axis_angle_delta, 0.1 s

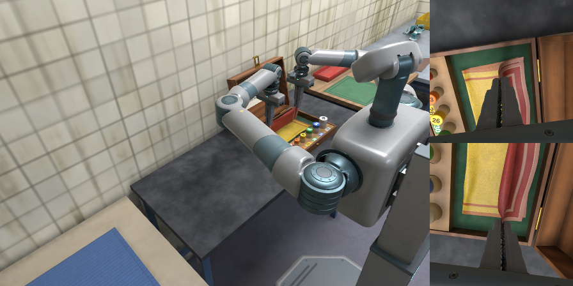R 579 -400 115, 1 0 -100, 100 0 1, 3. L 581 -177 115, 1 0 -100, 100 -1 1, 3. Base. Camera -178 769 933, 62 -49 -61, -67 -74 -8

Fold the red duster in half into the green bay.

right position: -3.1 0.1 -2.9; rotation: 0.22 -0.98 0.00 1.1; gripper: 0.6
left position: -3.2 0.0 -2.8; rotation: 0.22 -0.98 0.00 1.1; gripper: 0.5
base: 0.0 0.0 0.0
